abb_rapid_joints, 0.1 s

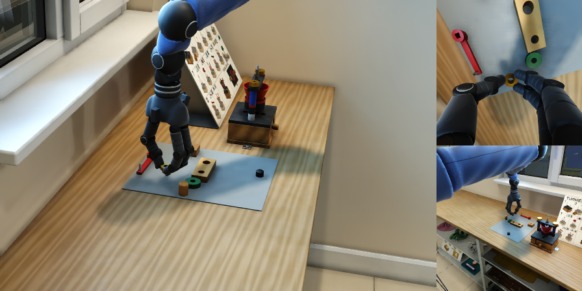R joints 99 3 -118 73 -65 16 -3, 864 102 59, 0 1 -100, -96 26 0, 15, tips 0 -19 176, 15 18 178, -15 19 177. Torso joints 642. Base. Camera 260 1483 814, 29 -86 -42, -94 -35 6
MoveAbsJ [99.0,3.1,-118.5,73.3,-64.9,16.2,-3.1], vmax, fine, tool0;
g_MoveTo 14.9;
Set_thumb [0.0,-18.9,175.7];
Set_index [15.2,18.2,177.6];
Set_middle [-15.2,18.8,177.2];
Set_torso [641.8];
Set_base [0.0,0.0,0.0];

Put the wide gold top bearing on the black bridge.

MoveAbsJ [102.5,6.8,-118.9,78.8,-65.0,17.4,-4.4], vmax, fine, tool0;
g_MoveTo 0.4;
Set_thumb [0.0,-9.9,172.5];
Set_index [15.2,9.8,174.7];
Set_middle [-15.2,11.5,174.7];
